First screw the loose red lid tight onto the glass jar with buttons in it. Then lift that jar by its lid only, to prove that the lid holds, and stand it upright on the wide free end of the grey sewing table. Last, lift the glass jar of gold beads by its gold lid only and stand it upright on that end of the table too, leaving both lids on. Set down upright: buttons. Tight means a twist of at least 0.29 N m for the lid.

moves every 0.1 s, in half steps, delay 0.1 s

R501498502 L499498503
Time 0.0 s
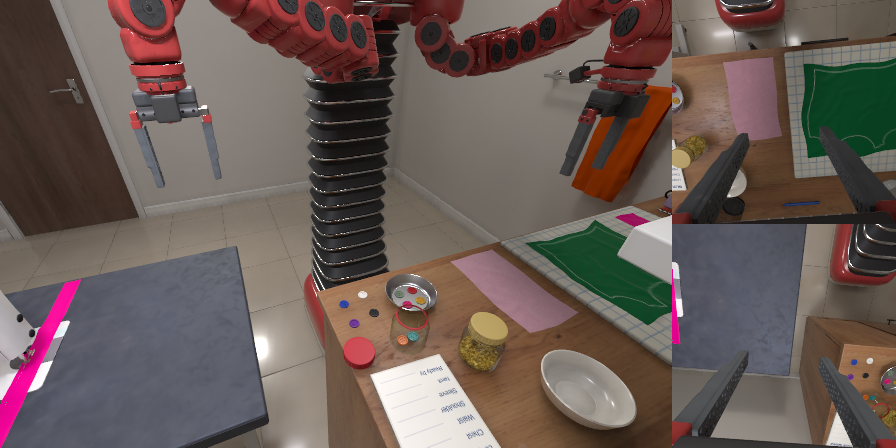C533 R436557372500600500593500536080e473494403 L620560390500600500593500535080e619498438

R499502503 L501502502
R499516503e501518497 L501516502e499518496
R500536504e501538497 L501536502e499536498
R501554504e501556497 L499554503e499556496
R501564502e502566499 L499564503e499564498
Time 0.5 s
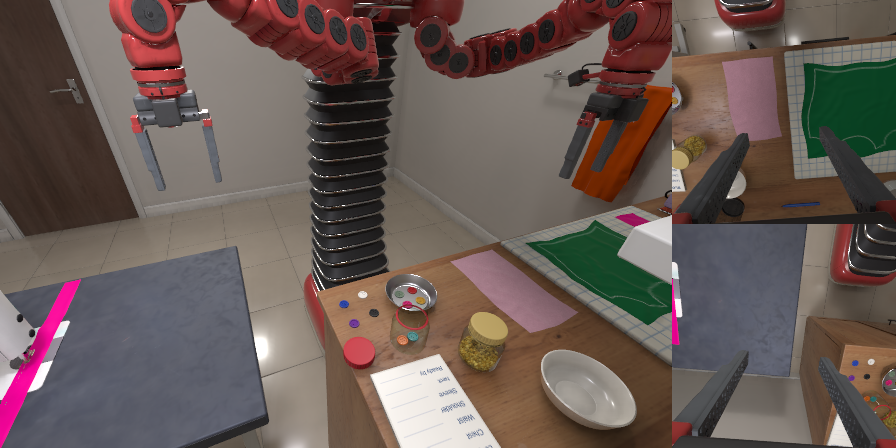C533 R436559372500600500593500536080e473497403 L620563390500600500594500535080e619500438

R501566502e501568497 L499568503e499568498
R499560503e501562497 L501560504e499562498
R500544504e500550496 L501546504e499548498
Re500530496 Le500530496
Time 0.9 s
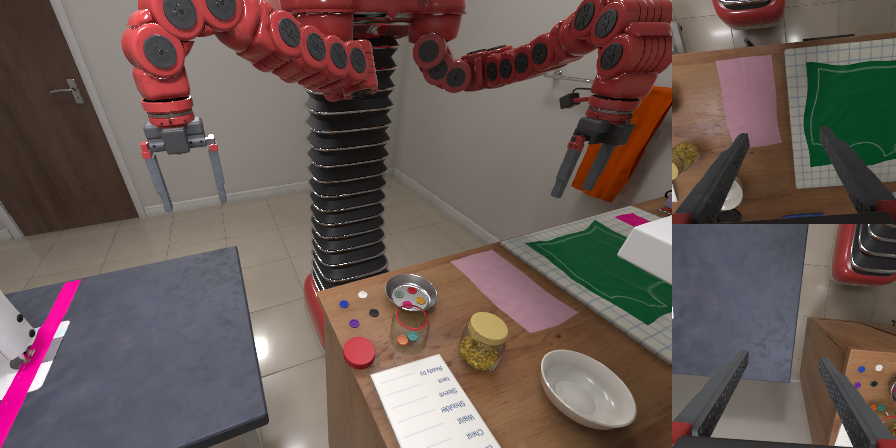C533 R436570372500600500593500535080e473507403 L620573389500600500594500535080e619511438

R501510502
hold
hold
hold
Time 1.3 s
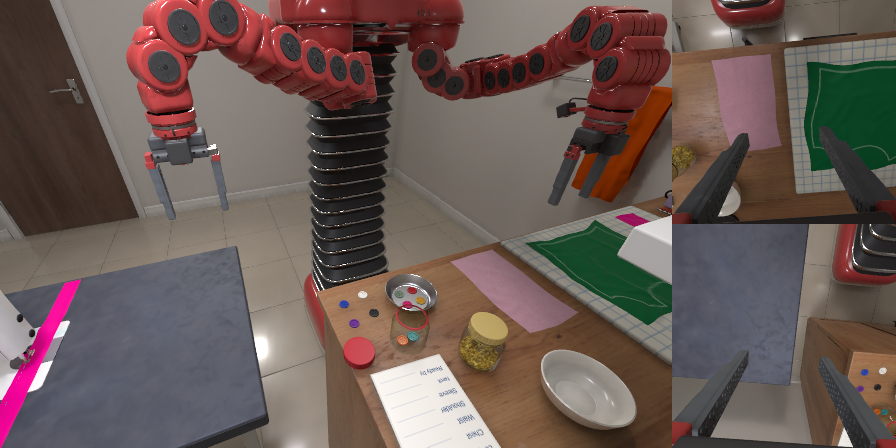C533 R436573372500600500593500535080e473511403 L620577390500600500594500535080e619514438

L499498503
hold
R507502497500492500500 L494502496498504501500
R528512483500468500500 L477514475492514507500
R553526466500440500500e532526483 L457526450485526512500e495512487
R571536452500420500500 L434538431480538519500
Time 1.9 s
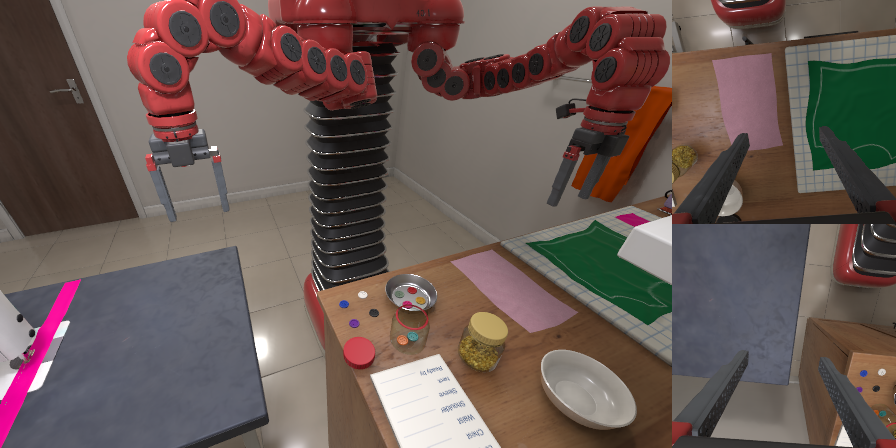C533 R438574370500600500590500543080e475512402 L618578387498600498595502532080e618515437

R584540445500408500500 L419546425474546521500
R589542441500402500500 L406546421469550525500
R592544444497400499500 L394546424465552525500
R593544446497400499500 L390544428461552526500
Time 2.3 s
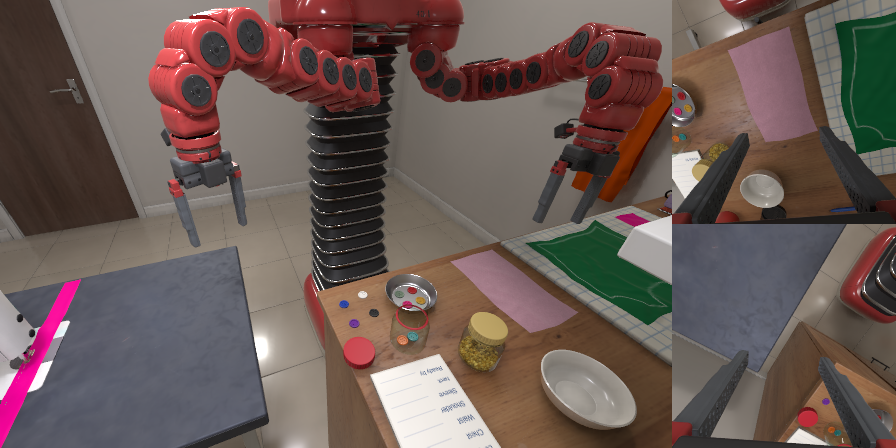C533 R451581361500600501559499580080e483516398 L606585375485598488598516508080e616523433

R594544450497400499500 L385542432458550525500
R597542451498400501500 L380540436456548524500
R599542452498400501500 L378538443455546522500
R600542454500400500500 L376532448451542522500
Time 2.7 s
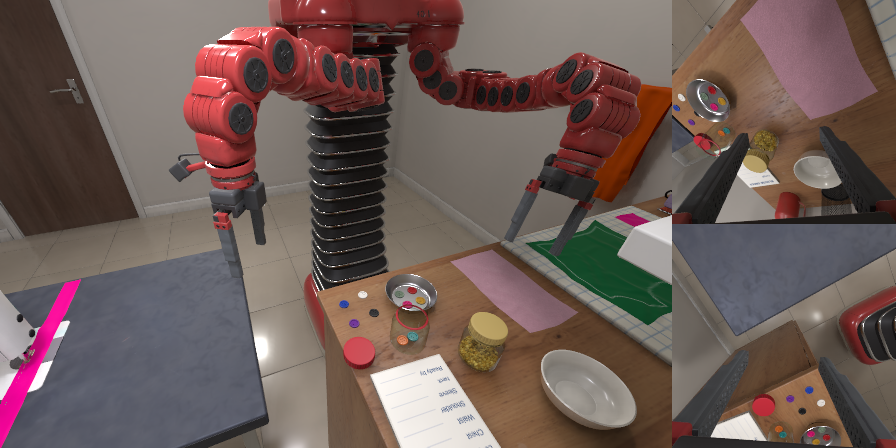C533 R463587354500600501516499599080e489517396 L591591366469592476594526480080e613532432

R600540458499402498500e552548475 L375530455450540520500e472568507
R602540458497400499500 L375524457445534518500e452588521
R601540462497402499500 L378524464446530515500e445590524
R600538465497408499500 L390520473449524512500e429602528
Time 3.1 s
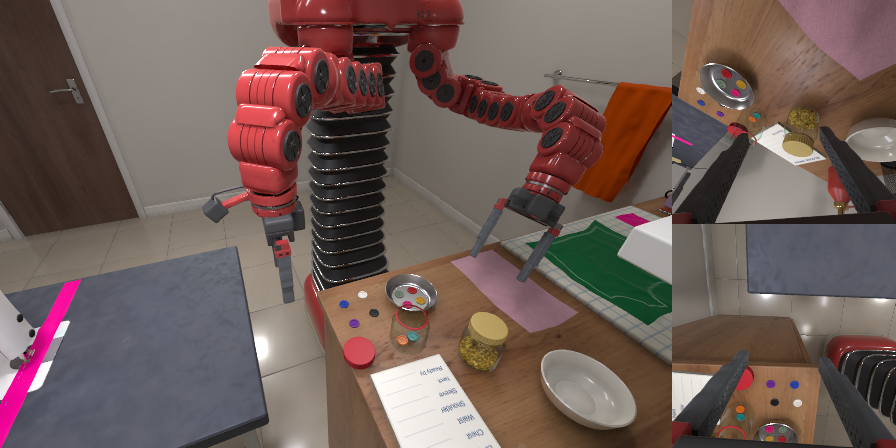C533 R479594346500600501463499593080e497522392 L572596357453581463584527453080e607544433

R591532470497416499500 L403514478454518508500e414600528
R588530472497420499500 L412512483457514504500e396600526
R590530473499420498500 L422516488458510504500e381602530
R590532473500418500500 L426520493461506500500e372592529
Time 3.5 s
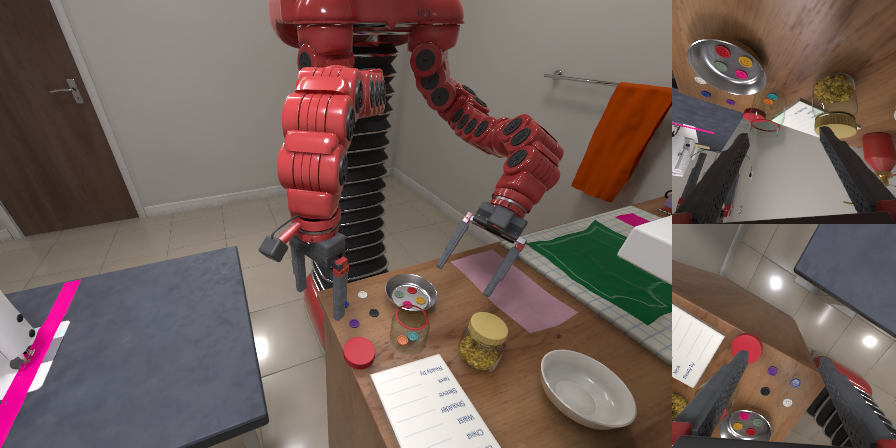C533 R494600341500600500424500565080e505525389 L555599353444567451576517437080e595559437

R586528472497422499500 L434528501464504497500e374584530
R573524478497434499500 L444530505470502495500e396566530
R548514490499456498500 L464524508e432548523
R526506496 Le468526511
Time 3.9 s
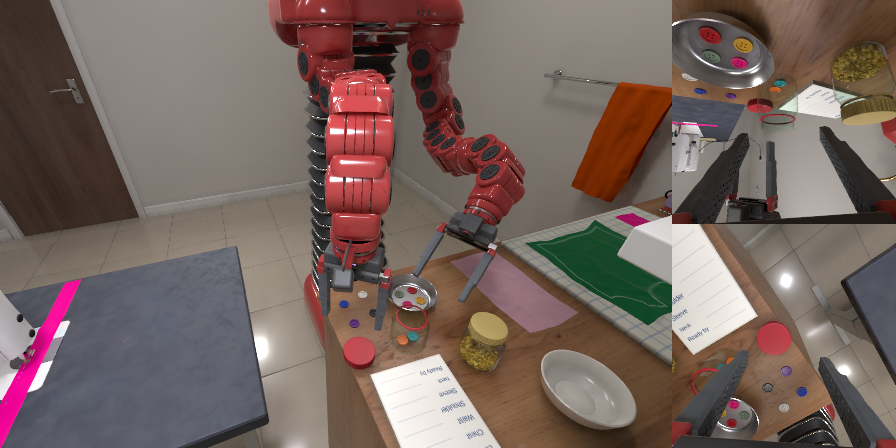C533 R507605336499600501404499528080e510526385 L545602352442556441574504432080e576572441

hold
hold
hold
hold
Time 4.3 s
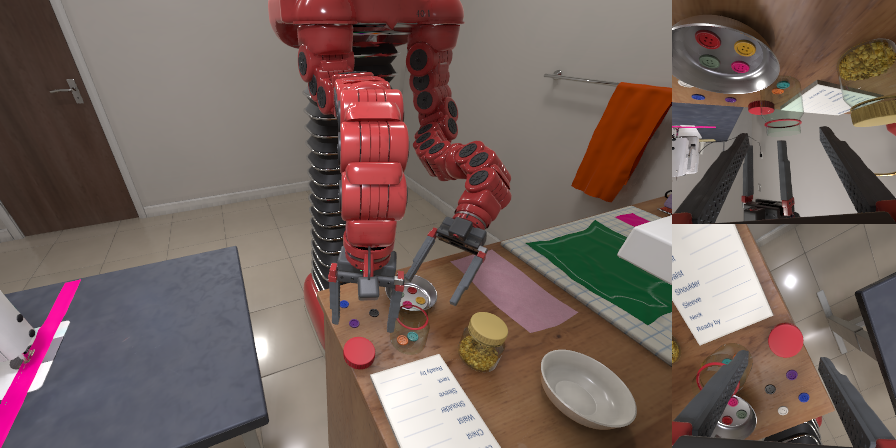C533 R511606335500600501402500518080e511527384 L543604352443554438574500432080e571575443

hold
hold
R500494506 L500494504
R501494508 L500494506
hold
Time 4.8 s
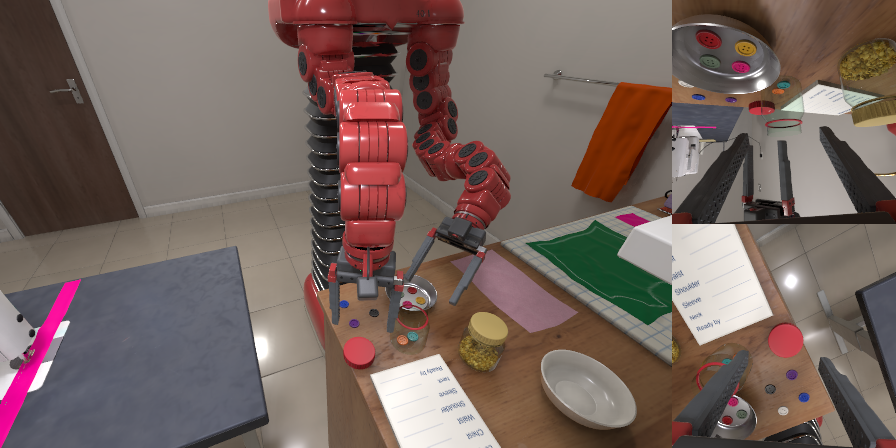C533 R510606335500600501402500519080e511527384 L542604352443555438574500432080e571575443

hold
R499494503
hold
hold
L501496502
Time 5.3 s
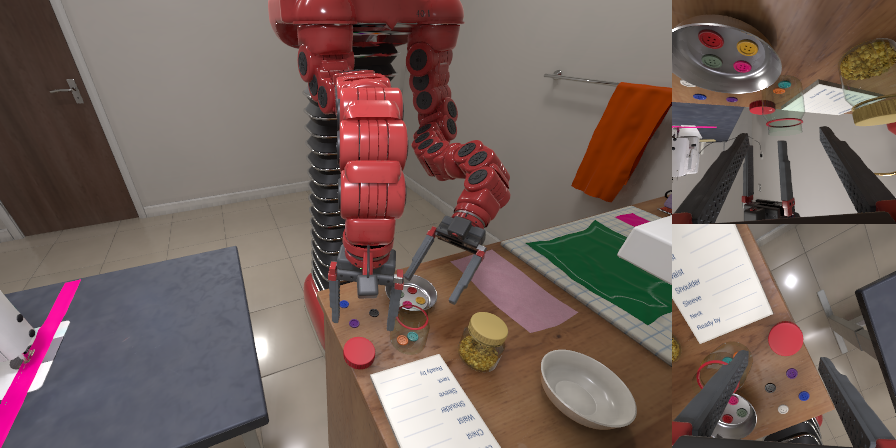C533 R510606336500600501402500519080e511526384 L542604353443555438574500432080e570575443

R500514504498500501496 L491510493
R497546503 L475534475e519522477
R497574503500500500493 L461556462e529526469
R494590502 L453566452e538516459
R497590503 L456564453
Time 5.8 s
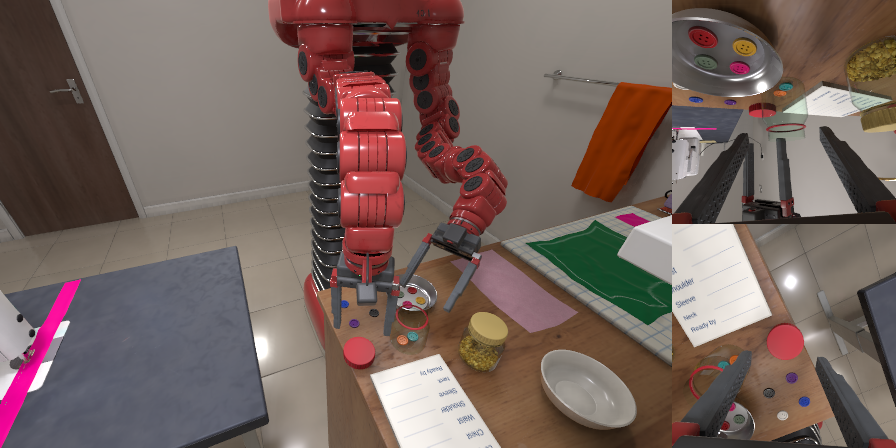C533 R510611336500600500402500519073e511530384 L539608350443555438573500432080e572577441

R498578505 L464554463
R501556508 L480540476
R501532508 L489524489
hold
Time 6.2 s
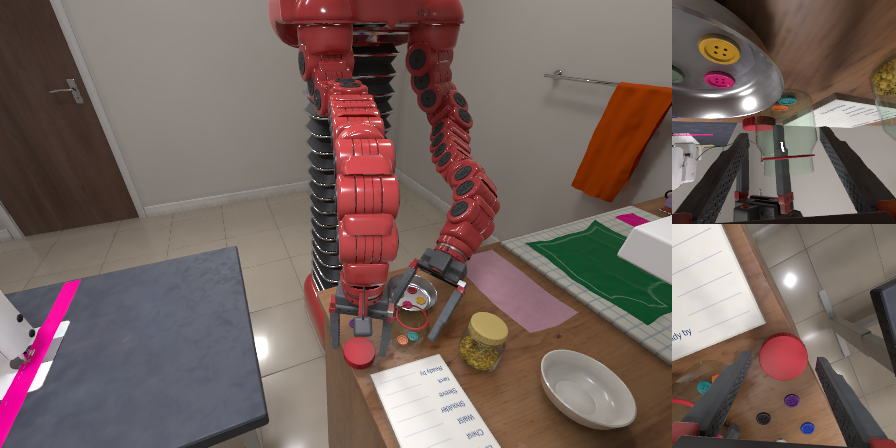C533 R510625336500600501402500518073e509542383 L532617342443555439573500432080e578576435

L498502501
R500498504498500501460 L500496500500498500460
R500498504498500501460 L501496502500500500460
R500496504498500501460 L501496502500500500460
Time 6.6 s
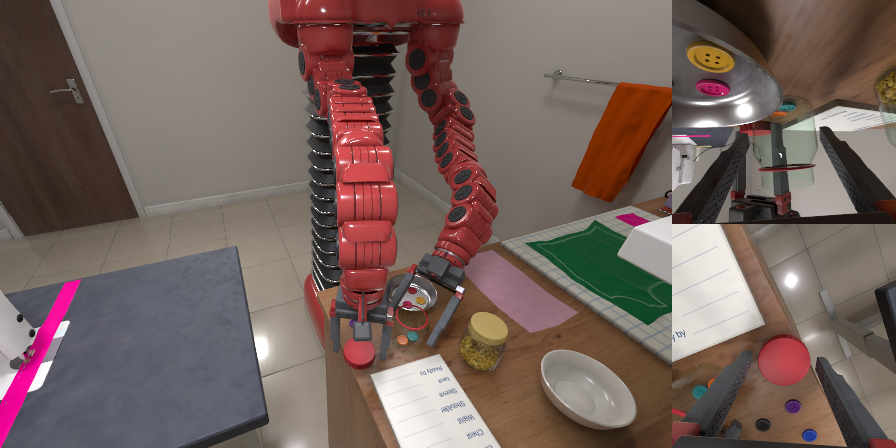C533 R510626336500600501402500519073e509543384 L532619342443555438574500433080e579576433

R500496504500500500460 L501496504500500500460
R501496504500500500490 L501496504500500500490
R500496504500500500490 L501496502499500498490
R500482504500500500490 L499496503499500498490
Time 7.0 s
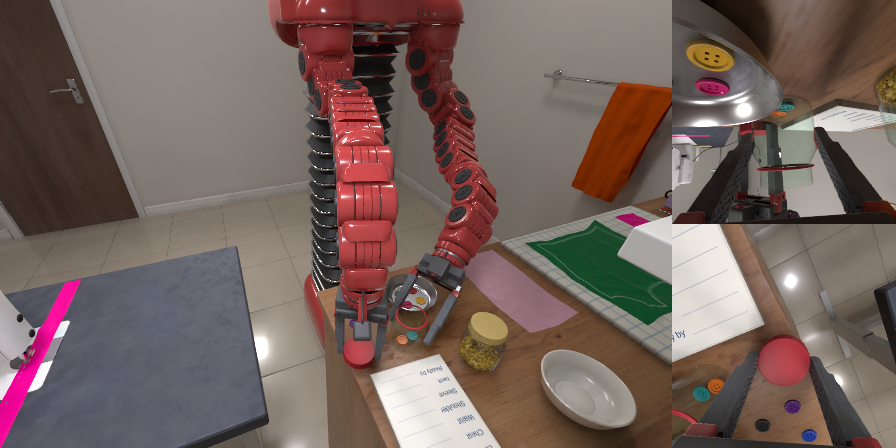C533 R510626336500600500402500519057e509543384 L532619341443555438574501433067e579576433

R500456504
R500424504 L500496504498500501500
R500394506e514424503
R508380510500506500500e517414506 Le502504499
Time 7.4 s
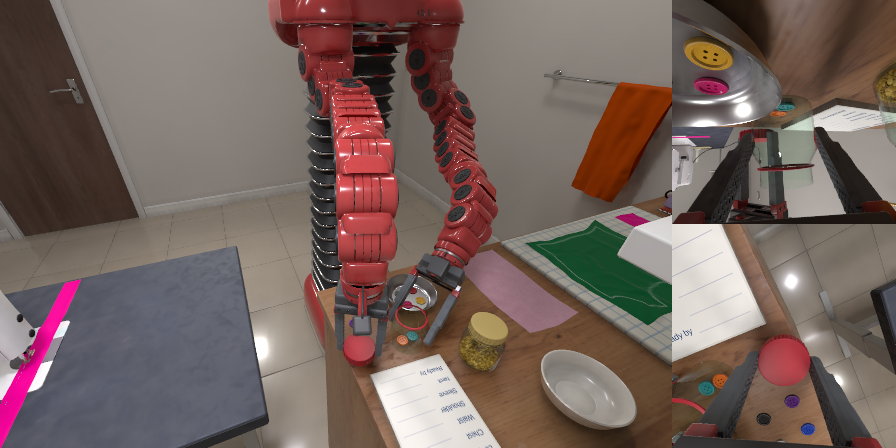C533 R510622335500600500402500518057e509540384 L532619341444555438574500433067e579575433

R521382515501514502500
R538404519503524501500
R553438524503534501500
R560468528503542501500
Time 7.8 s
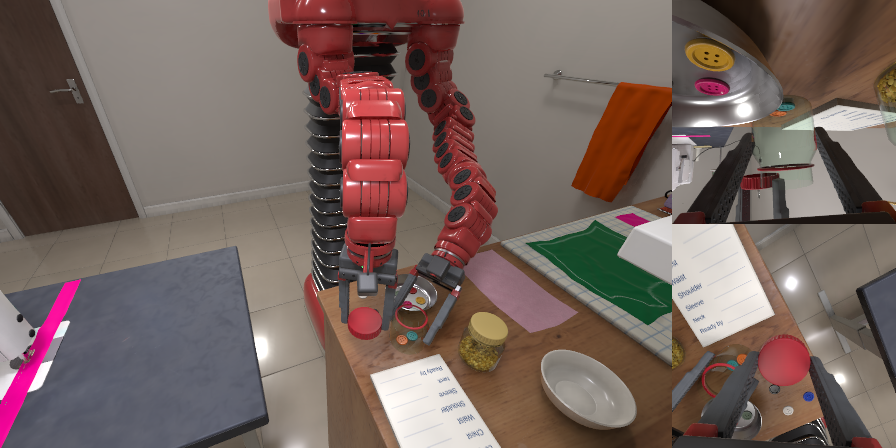C533 R512604336501600499403501524057e513527386 L532619341443554438574500432067e578576433

R569484527500546500500
R570492526500548500500
R570494526500550500500
R568500525500546500500
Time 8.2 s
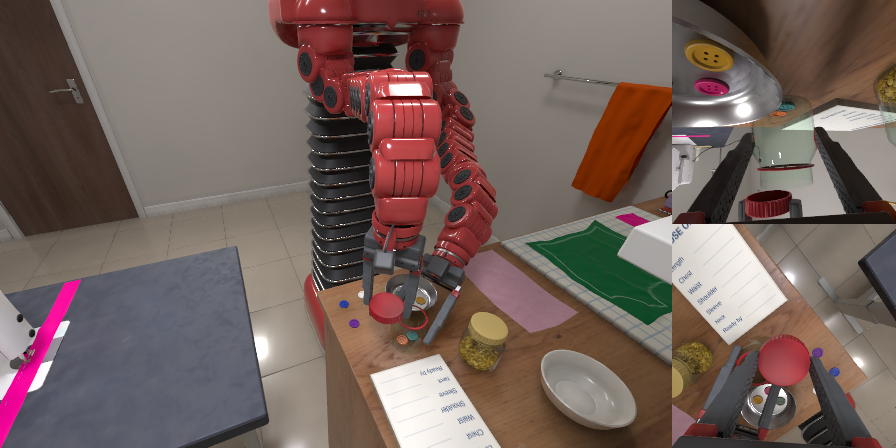C533 R523601340500600500413500549057e523525390 L532619341443554438574500433067e578576434

R559508524500540500500
R544512519500530500500
R527510513
hold
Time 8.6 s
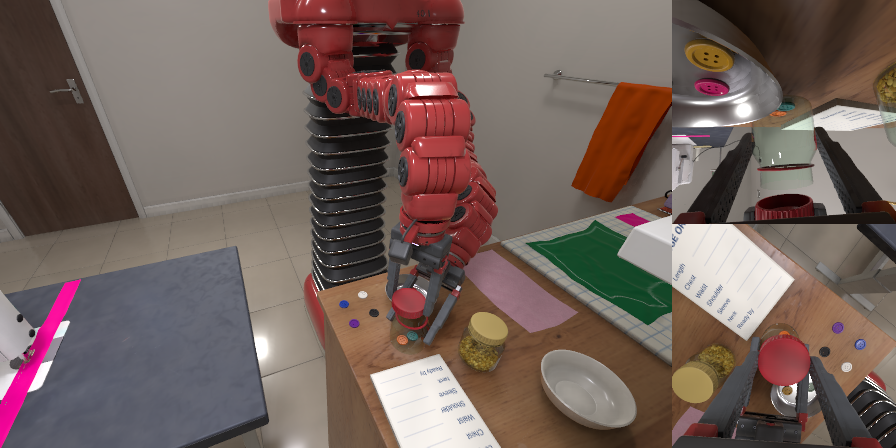C533 R532602343500600500424500565057e528527392 L532619341443554438574500433067e578576434

hold
hold
hold
R500512504
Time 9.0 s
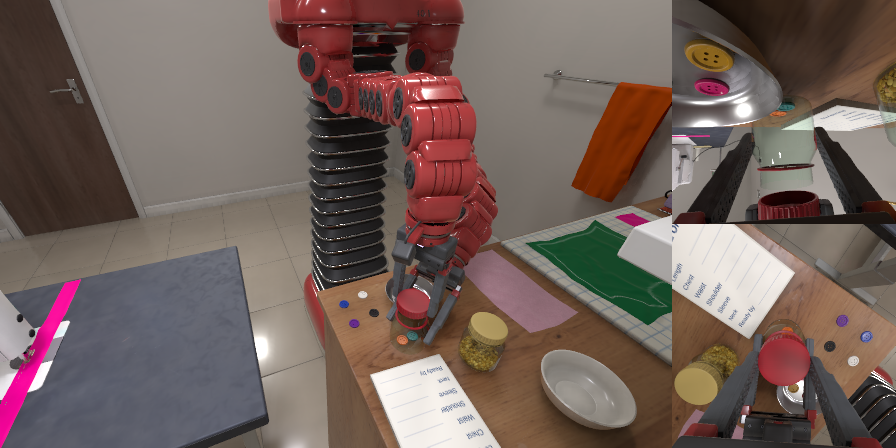C533 R533602343500600500426500568057e529527393 L532619341443554438574500433067e578576434

R500524506
R500534504
R501532504500504500500
R499522503500520500500
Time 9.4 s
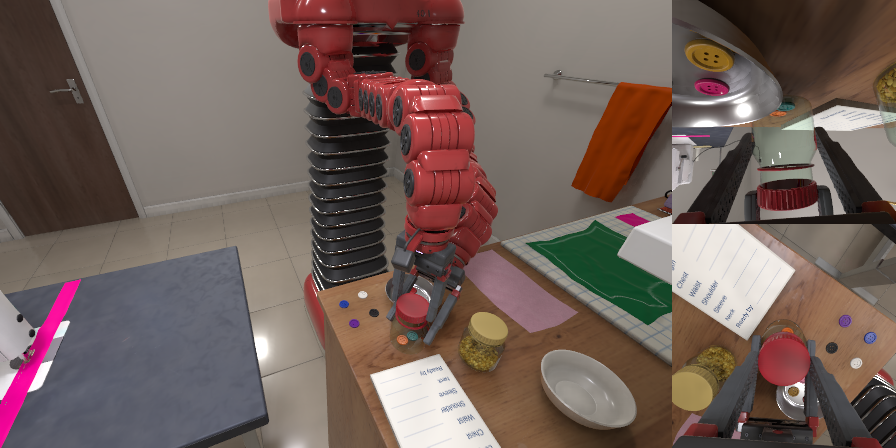C533 R533606343500600500426500568057e529529393 L532619341443554438574500433067e578576434

R499510503500544500500
R497506503500580500500
R499506503501612502500
R499506503501634502500 L501496504
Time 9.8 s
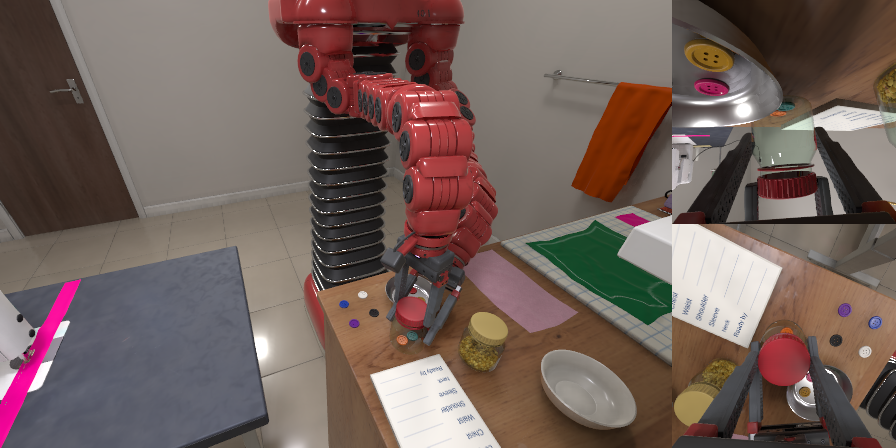C533 R534608343501600500453500588057e529530392 L532619341443554438574500433067e579576433

R499506503501644502500
R497504503500648500500
R497504503500650500500
R498504505500652500500
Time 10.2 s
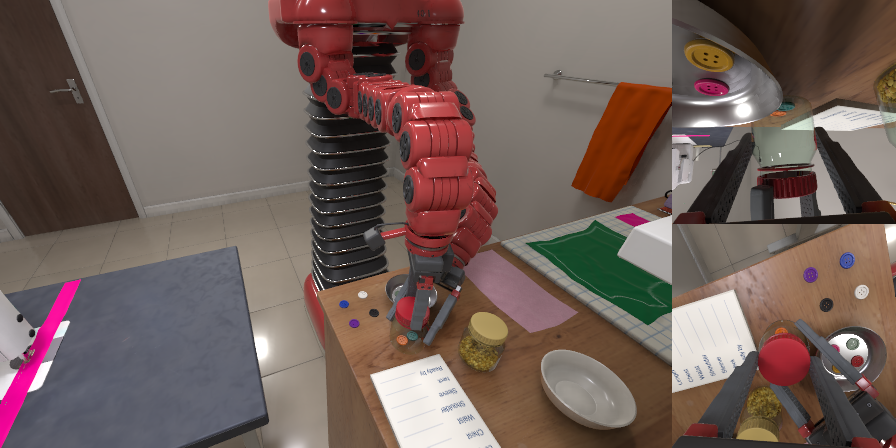C533 R534608343501600500518500598057e529531392 L532619341443554438574500433067e579576433

R498504505501652502500
R498504505501652502500
R498504505502652499500
R498504505502652499500
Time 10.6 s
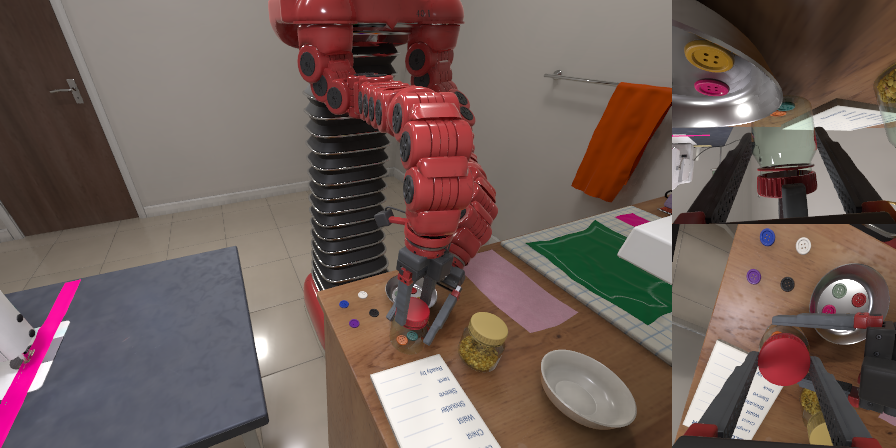C533 R534608343500600500589500546057e529531393 L532619341443554438574500432067e579576433

R498504505502652499500
R498504505502650499500
R500502506500650500500
R500502506500652500500
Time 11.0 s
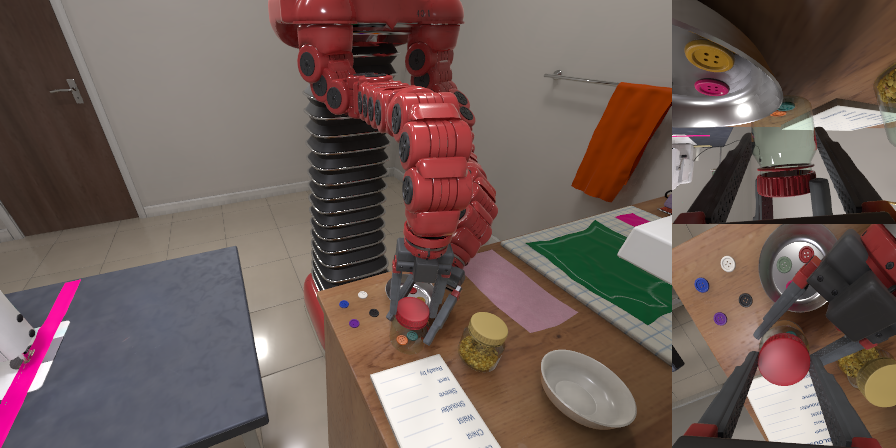C533 R533608343500600500597500477057e529531392 L532619341443554438574500433067e578576433

R500502506500652500500
R500502504502652499500
R500502504502652499500
R500502504500652500500
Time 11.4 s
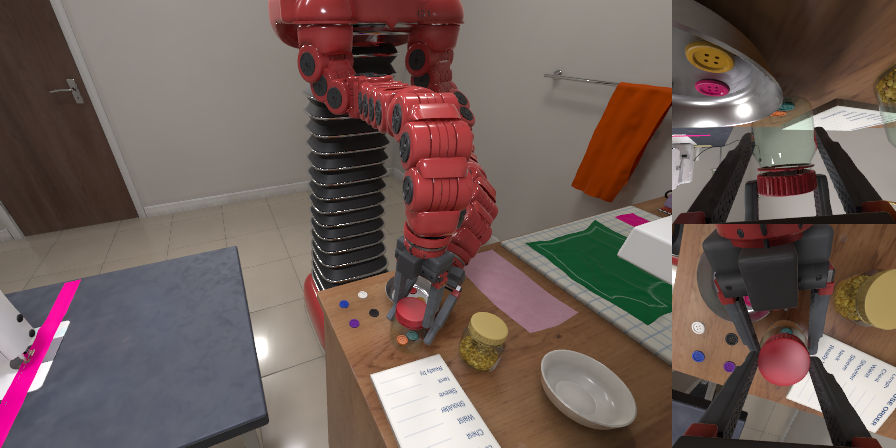C533 R533608343500600500551500414057e529531393 L532619342443554438574500433067e578576434

R500502504500652500500
R501500504500650500500
R501500504500648500500
R501500504500630500500
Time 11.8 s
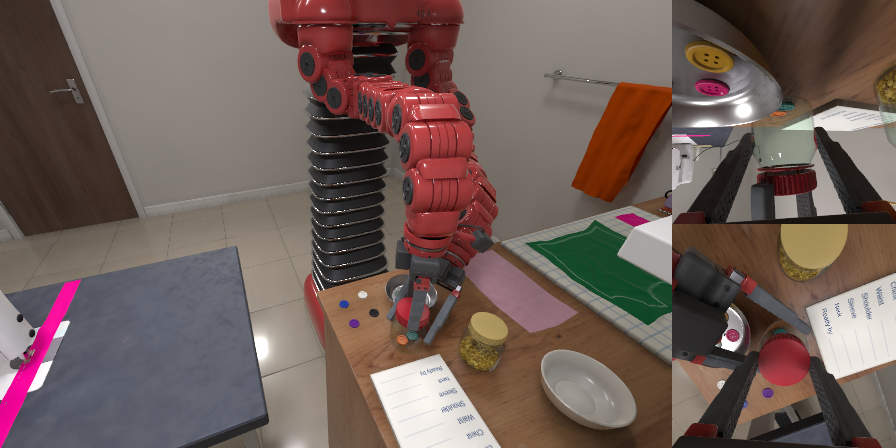C533 R533608343500600500473500404057e529532392 L532619342443554438574500432067e579576433

R501500502500606500500
R501500502500570500500
hold
R499500503498520501500
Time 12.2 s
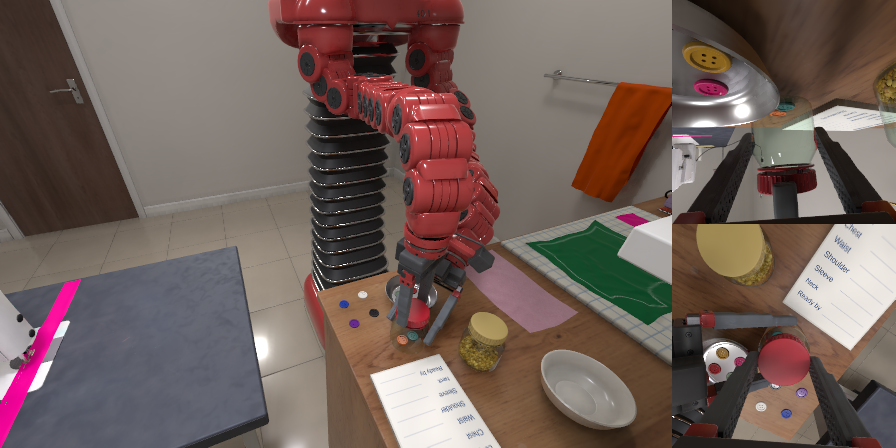C533 R533608343500600501429501429057e529531392 L532619342442554439573500431067e579576433

hold
hold
hold
R501500502 L501496502500494500513
hold
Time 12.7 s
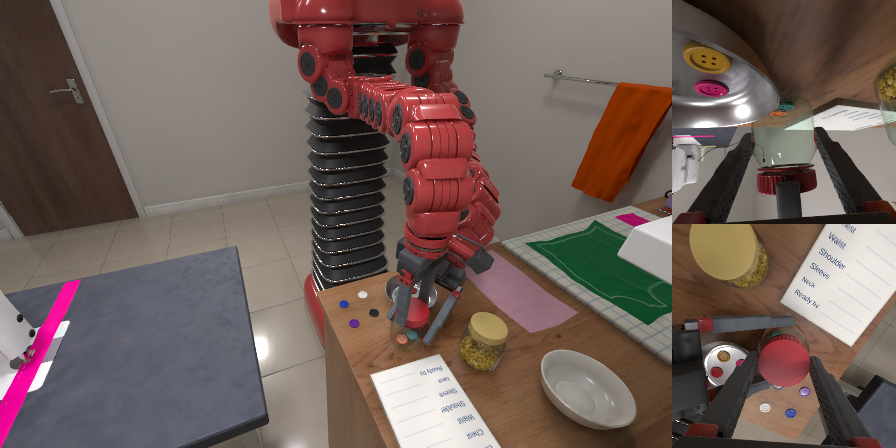C533 R533608344500600500427500432057e529532393 L532619342442554440572500431067e579576433

hold
L503498501
R499498503 L503498503
R499492503 L510484515
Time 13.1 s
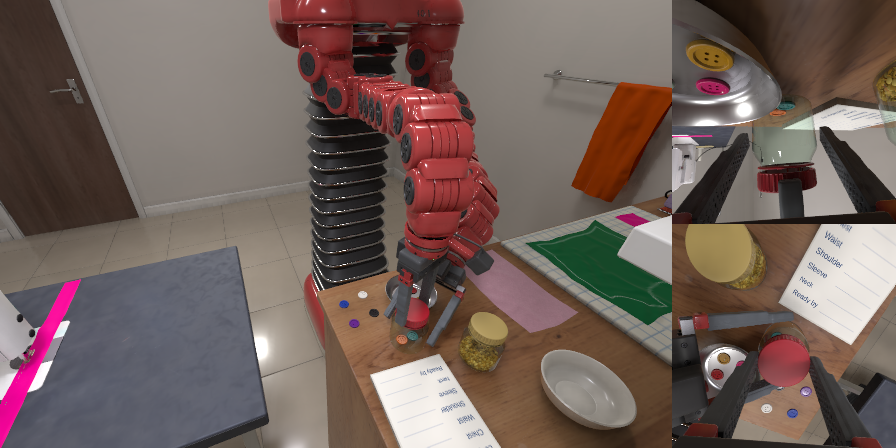C533 R533609343499600500425500434057e529532393 L532618342443554439573500432080e579576433

R499484503 L523468530
R500470504 L534454542
R501458504 L541450548
R501450504 L540452547
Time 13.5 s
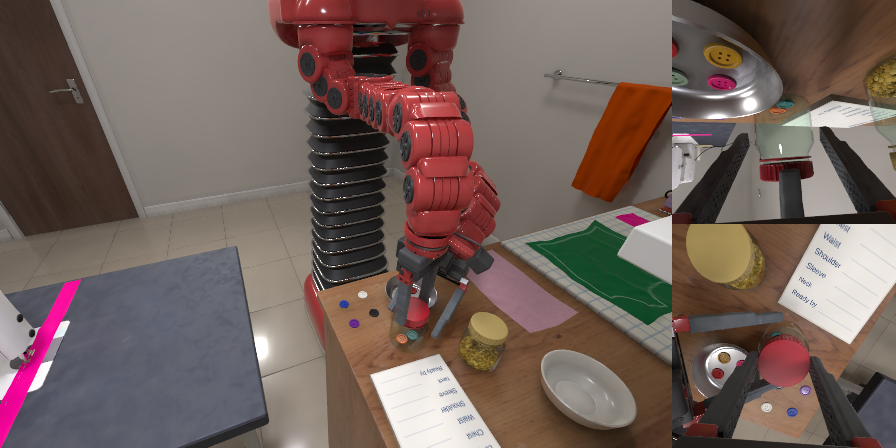C533 R533607343500600500425500434057e529531393 L535615345444554438574500433080e576577438

R501448504 L534458542
R499460503 L523474530
R499474503 L510488520
hold
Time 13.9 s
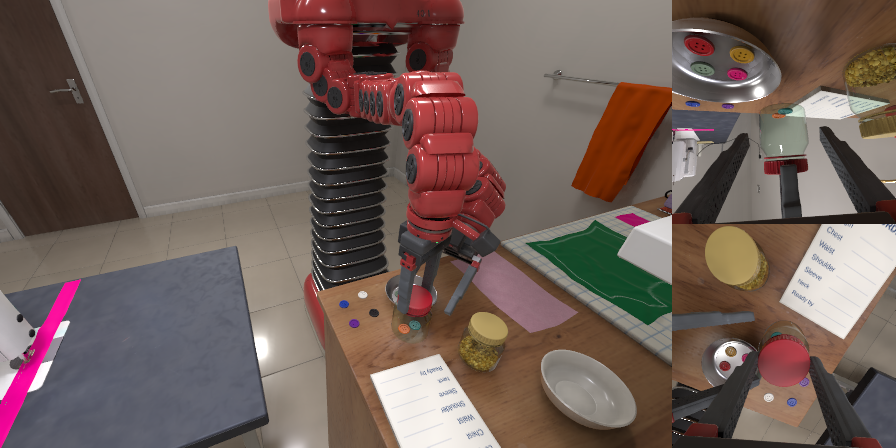C533 R534600343500600500425500434057e530527393 L541608351444554438574500433080e571578443

hold
hold
L500496504
hold
R482496503500494500500 L506494504500498500500
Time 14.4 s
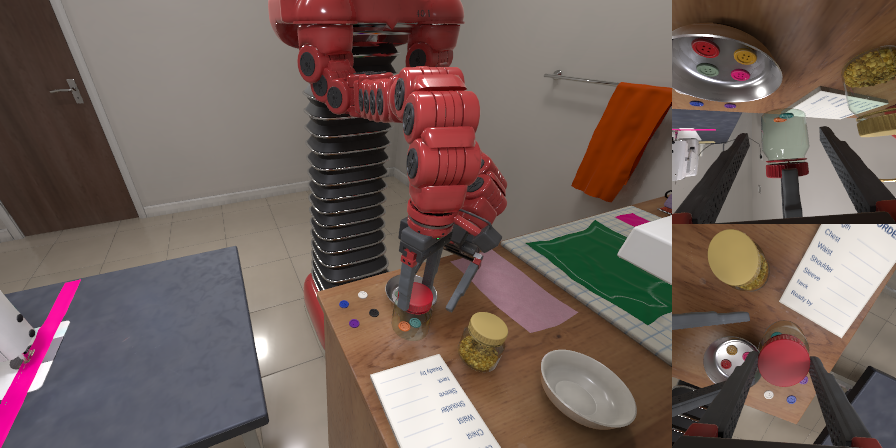C533 R533599343500600500425500434057e529527393 L541608352443555438574500433080e571577443

R448492499500482500500 L515492505e505508496
R411490497500468500500 L528486506502494499500
R381488493500456500500e430492487 L537482507501494497500
R365490495500450500500e421488484 L546476508503492497500
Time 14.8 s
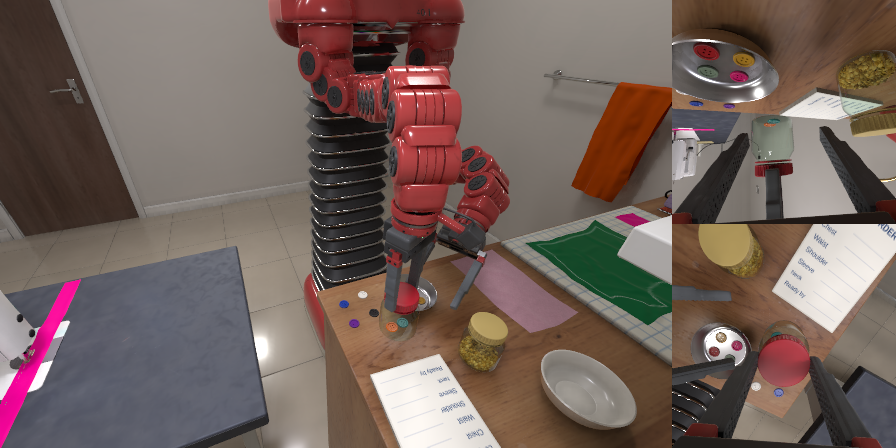C533 R525598342500600500432500427057e526527393 L544607352445555438575500434080e571578443

R357490498500448500500 L550478508503492497500e514498497
R357490503500448500500 L558474509503490497500
R355494508500448500500 L559478509503490497500
R358496511501446502500e410498490 L559478509504490499500e519494494
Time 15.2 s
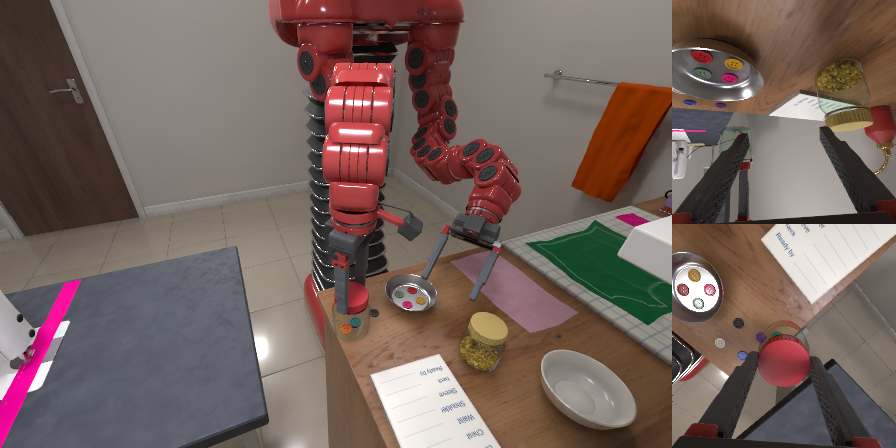C533 R503597342500600500455500411057e513526391 L552603353449557436578500437080e572578443

R358498515501446502500 L564480509506490498500
R358502522500446500500 L564482509506488498500
R358502526500446500500 L565484507505488496500
R360506532500446500500 L566484508505488496500e527484498
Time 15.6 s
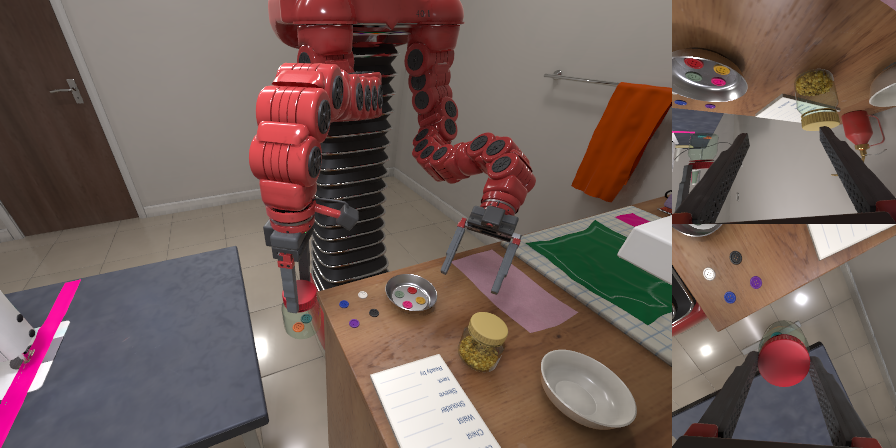C533 R481597344500600500482500402057e499526391 L562600354453559434582500442080e575577443

R361508536500446500500e437502504 L566484508503490497500e529482497
R363512539500448500500 L566486508504490499500
R366516542500448500500 L565490507504488499500
R366520547500448500500 L566496504506488498500
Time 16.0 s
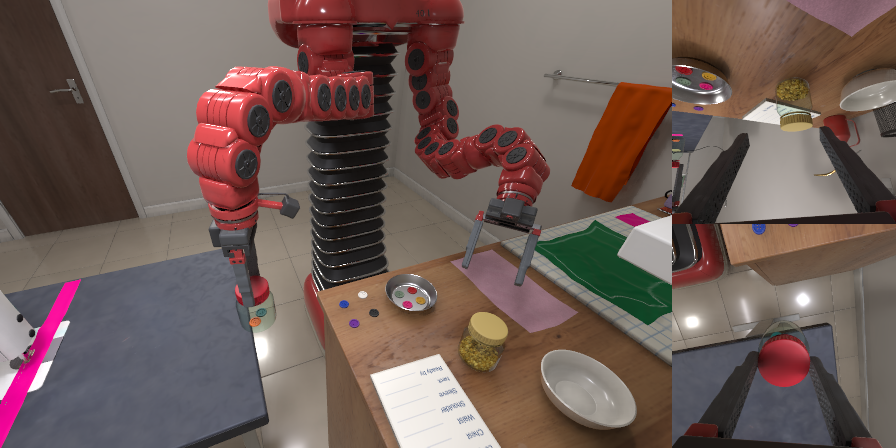C533 R459600349500600500511500401057e485526392 L572598356458561433585500447080e579574443

R368528552500446500500e411526520 L566492504506488498500e526496496
R371534560498446501500e413536526 L567490506506488498500e528502495
R375540565498446501500e439530520 L562490505504490499500e541496495
R377546570500446500500e416536531 L561492506504490499500e530496495
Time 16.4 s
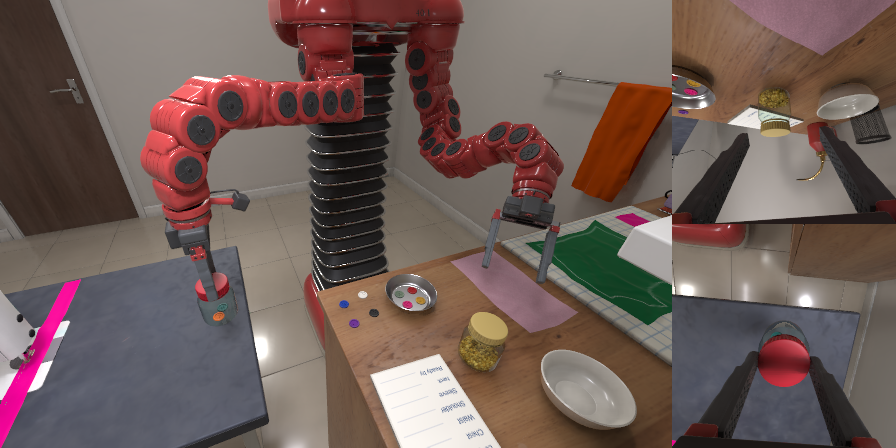C533 R438604357500600500539500408057e470529395 L582597356464564432588500453080e584573443

R382550572500446500500e437524521 L556494506504492499500e537490496
R381558575500448500500e410538534 L552494505504492499500e525496499
R389564574500450500500e439528526 L547494505504492499500e532490498
R402566567500456500500 L543494506
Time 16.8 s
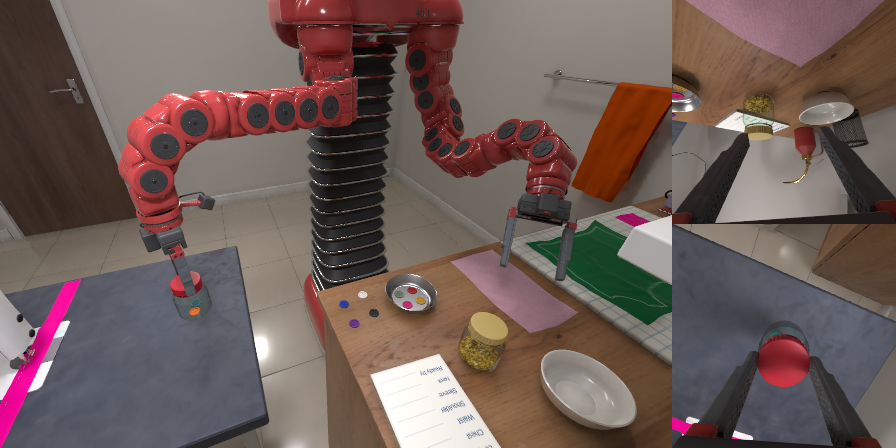C533 R420613367500600500564500423057e457534400 L590597356468565431590500457080e589572442

R419568556498464501500 L541496505504494499500
R442564543500474500500 L536498505502494499500
R467558526 L529496503502494499500
R484544515498492501500 L523496504
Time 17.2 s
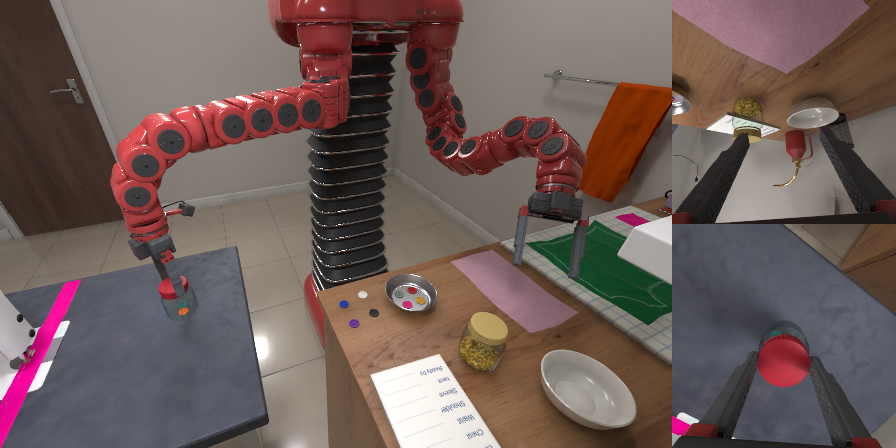C533 R407624376500600501577500436057e445539404 L597596357471567431592500461080e593571442

hold
R501508502498498501500
hold
L501498502
